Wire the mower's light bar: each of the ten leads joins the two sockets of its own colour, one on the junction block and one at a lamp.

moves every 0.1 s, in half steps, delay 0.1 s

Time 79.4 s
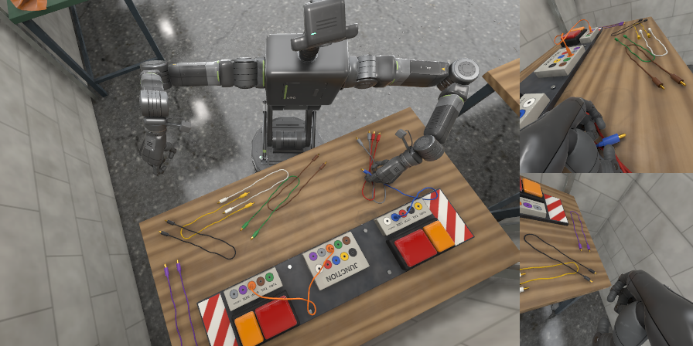C572 R415687324501600500459500409015t517526606i517568608m506543574r490540567l478539560e397678408 L603736330470592524563500578014t517474606i517432607m506456574r490460566l479461560e672684403

L500504500493498491500
L498510500486498484500
L498516500490498487500
L500518498
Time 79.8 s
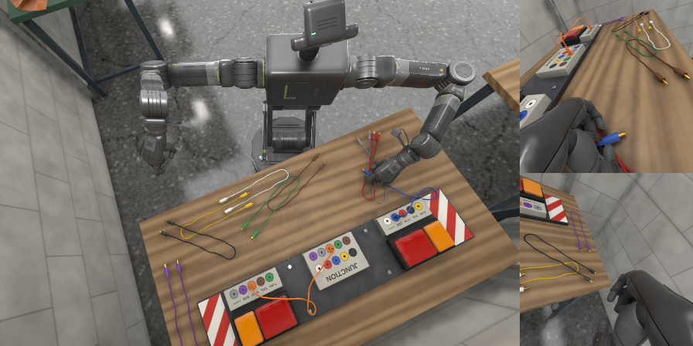C572 R415687324500600500459500409015t517526606i517568608m506543574r490540567l478539560e397678408 L603738329476595519562500578014t517474606i517432607m506456574r490460566l479461560e672688404

L502518498
L502514498
L502506500498500500500
hold
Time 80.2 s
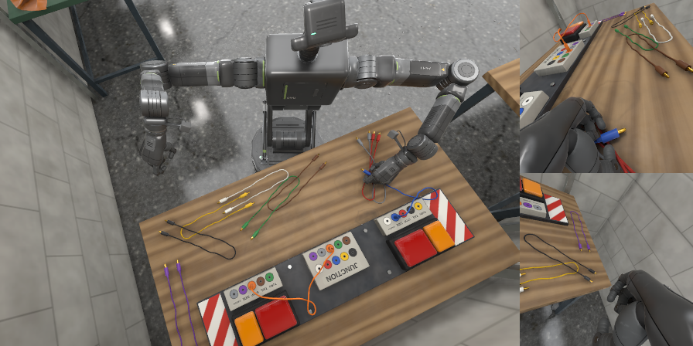C572 R415687323501600500459500409015t517526606i517568608m506543574r490540567l478539560e397678408 L603741329477596518562500578014t517474606i517432607m506456574r490460566l479461560e672686403

hold
hold
hold
hold
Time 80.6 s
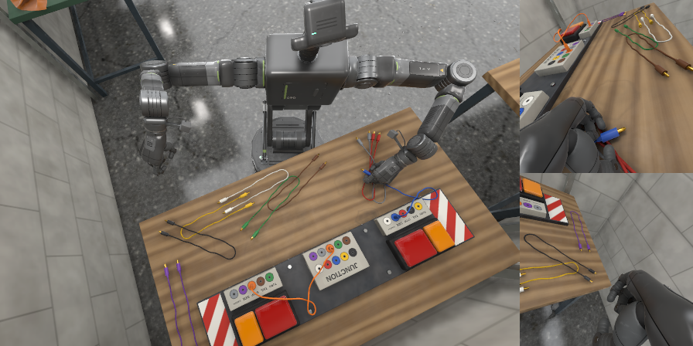C572 R415687324501600500459500409015t517526606i517568608m506543574r490540567l478539560e397678408 L603741329477596518562500578014t517474606i517432607m506456574r490460566l479461560e672687403

hold
L498500498
hold
hold
hold
